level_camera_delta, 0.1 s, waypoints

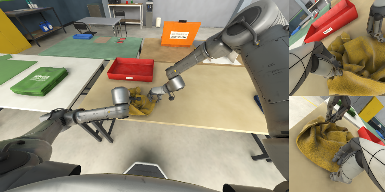R 70 573 453, -7 100 3, -94 -7 34, 29, tips 14 25 134, 25 69 136, 6 71 135, -11 70 131. L -110 540 405, 0 100 0, 14 0 -99, 0, tips 17 -43 136, 26 -56 136, 7 -56 136, -11 -52 131. Base. Head 6 49. Camera 592, 0 75 66, 100 0 0

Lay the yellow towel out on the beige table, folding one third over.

R496503501500500501487t501507500i500492500m500494500r500494500 L500501501t505461482i493522490m499512493r500499500 B500500500 E497500
